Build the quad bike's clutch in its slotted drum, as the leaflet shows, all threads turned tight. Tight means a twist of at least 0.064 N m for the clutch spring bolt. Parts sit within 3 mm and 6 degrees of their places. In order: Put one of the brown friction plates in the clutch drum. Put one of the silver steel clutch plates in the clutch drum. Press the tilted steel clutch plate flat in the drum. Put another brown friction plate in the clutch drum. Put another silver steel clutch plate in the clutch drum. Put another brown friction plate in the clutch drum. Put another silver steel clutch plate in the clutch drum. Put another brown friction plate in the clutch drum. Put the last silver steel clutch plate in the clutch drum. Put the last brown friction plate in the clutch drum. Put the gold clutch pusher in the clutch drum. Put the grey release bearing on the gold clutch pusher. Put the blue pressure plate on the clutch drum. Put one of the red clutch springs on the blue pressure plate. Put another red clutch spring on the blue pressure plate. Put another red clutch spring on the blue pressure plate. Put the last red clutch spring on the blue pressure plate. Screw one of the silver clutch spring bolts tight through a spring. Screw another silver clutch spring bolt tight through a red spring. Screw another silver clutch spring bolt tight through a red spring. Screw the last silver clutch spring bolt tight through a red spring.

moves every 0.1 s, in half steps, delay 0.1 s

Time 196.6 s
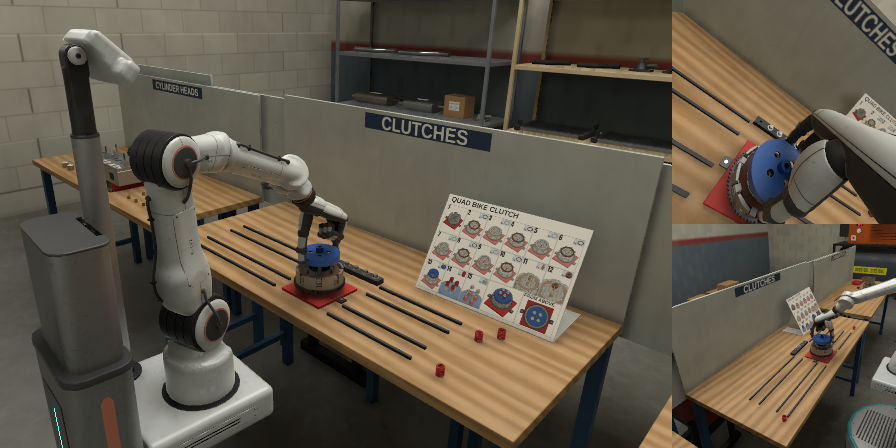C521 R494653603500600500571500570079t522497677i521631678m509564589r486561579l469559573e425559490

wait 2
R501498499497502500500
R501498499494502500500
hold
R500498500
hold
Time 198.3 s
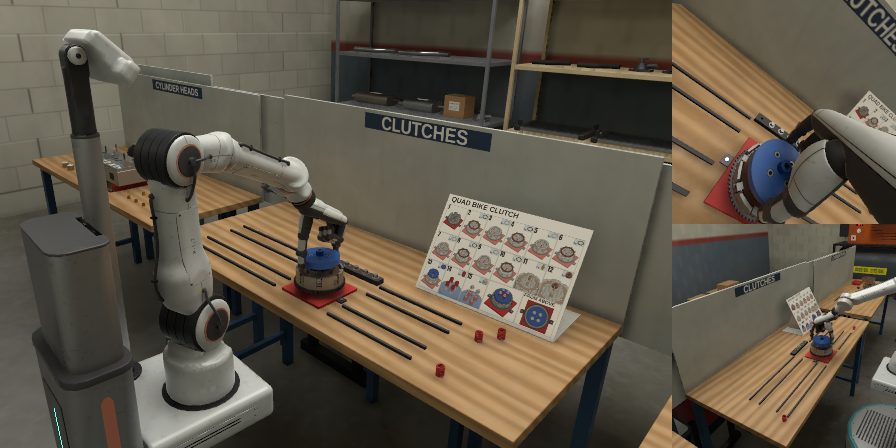C521 R494655603500600498572501570079t522497677i521631678m509564589r486561579l469559573e427558492

R499522499
R500528497
R500524497
R500514497
R500504500t500511501i500489501
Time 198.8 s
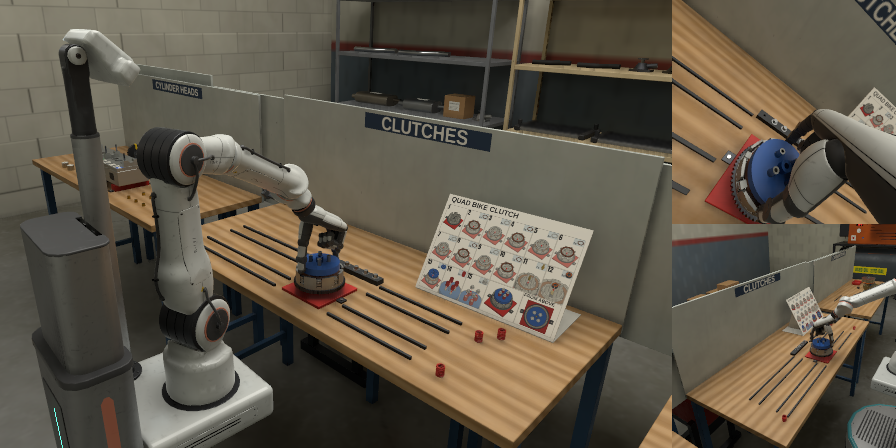C521 R494660603500600498572501570079t522497677i521631678m509564589r486561579l469559573e427558493

Rt500503500i500496500
Rt500499500i500501500
R500496497t500499500
Rt500498500i500502500
Rt500498500i500502500
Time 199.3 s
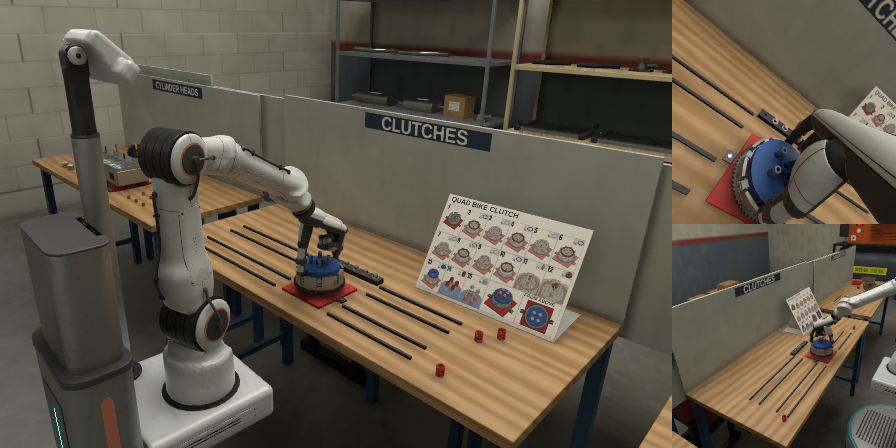C521 R494662603500600498572501570082t522495677i521632678m509564589r486561579l469559573e428558493

R499500499499500501500t500494500i500508500m500499503r500499502l500499502
Rt500494500i500510500m500499508l500500504
Rt500497500m500497511r500497508l500498504
R501498499m500498510r500498506l501497508
Rm500500508
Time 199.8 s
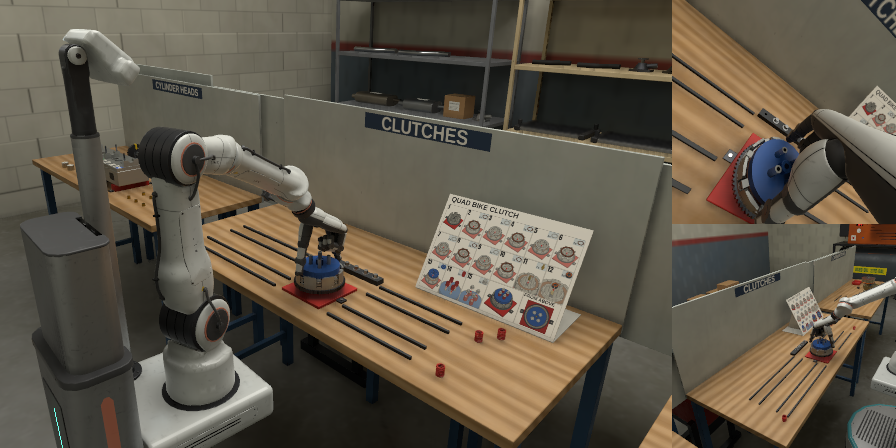C521 R494662603500600497572502570092t522489677i521643678m509563594r486560582l469559575e428558494

Rr500500503l501499505
Ri500502499m500501503r500500503
Rr500500503l501500502
Ri500503499r500500503l501500502
Rr500500503
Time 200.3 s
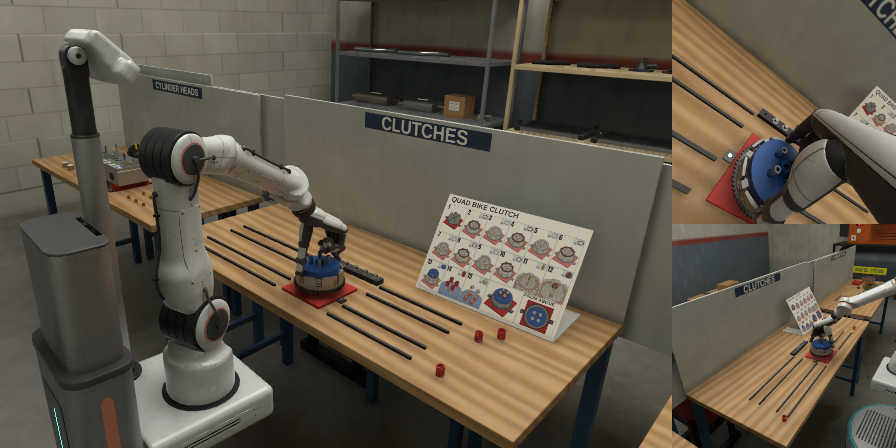C521 R494662603500600497572502570090t522489677i521639679m509562605r486558590l469556583e428558494

Rt500499500r500500503
Rr500499502
hold
hold
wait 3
R501486499
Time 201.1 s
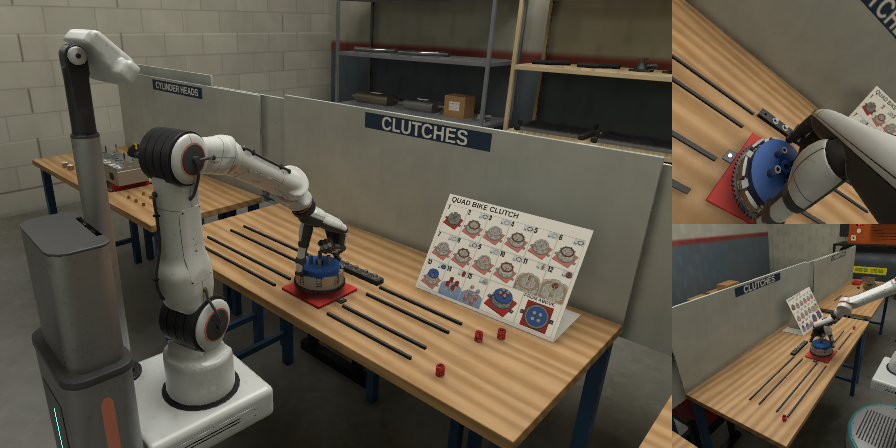C521 R494662603500600497572502570091t522488676i521641679m509562605r486557594l470556585e428558494

R503470497
R510460493
R520458486t500503500i500501499
R537464475t500509500i500495499
R551472464t499512500i500492499
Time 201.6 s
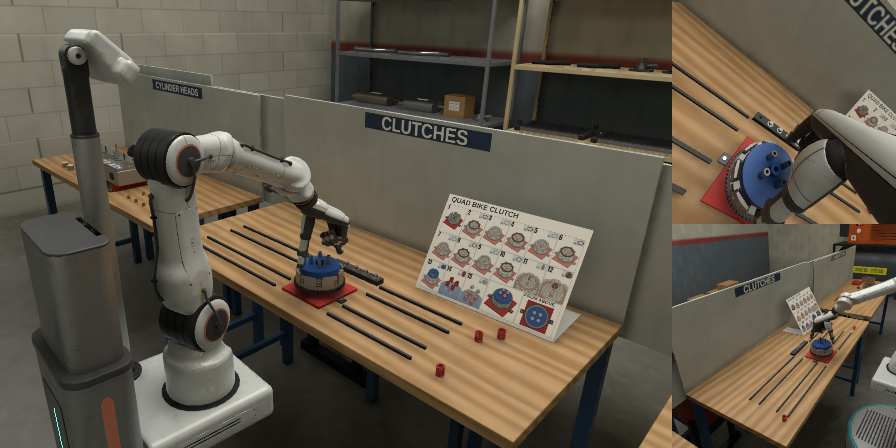C521 R496654602500600497572502570090t522489677i521640679m509562605r486557594l470556585e426558491

R557480461t499511500i500493499
R558482462501500499500t500512500i500492499
R560484461t500512500i500489500
R561484459500500500500t500511500i500488500
R561488459t500510500i500488500
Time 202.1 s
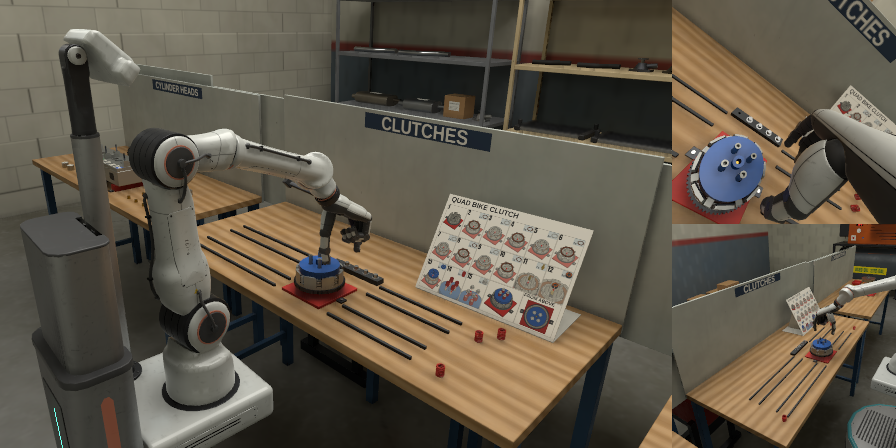C521 R512648592500600498571501570065t521508677i521626678m509562605r486557594l470556585e424558492

R560492458t500509499i500488495
R560496458t500509495i500488488
R561502459501500499500t500509488i502488480
R561508459t501509483i502490484
R560512461t500504489i502490491
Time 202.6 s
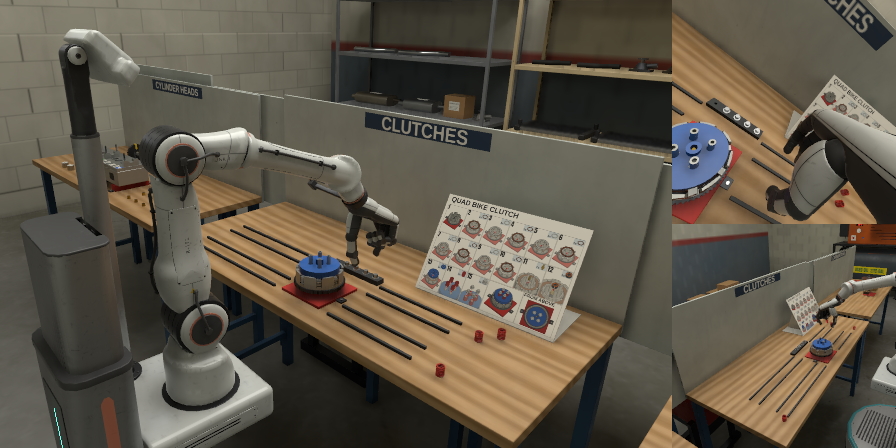C521 R527647582499600498571502570041t521522674i521607669m509562605r486557594l470556585e427558496

R557518461t501504490i501491498
R557522461t502508494i501496500
R557522461t500502499i500499500
R557524461t500503499i500497498m500500499r500500499l500500499
R557524461501500499500t500499499i500498500m500500501r499500500l500499500
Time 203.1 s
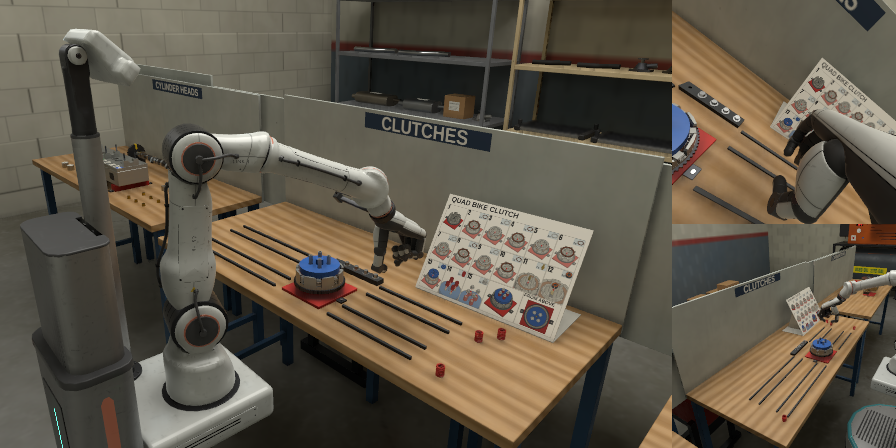C521 R545652570499600499571501570023t523534656i524594657m509562605r486557594l470556585e436558501

R555524462t501505497i500499500l500500501
R555524462t501501498i500499500m500500501r500500501l501500500
R557526461t501505498i501495498m500500497r500501498l501501498
R555524462t501505500i500499500m499500500r501500500l501500500
R555522462t500505499i500497499m500500499r500500499l500500499
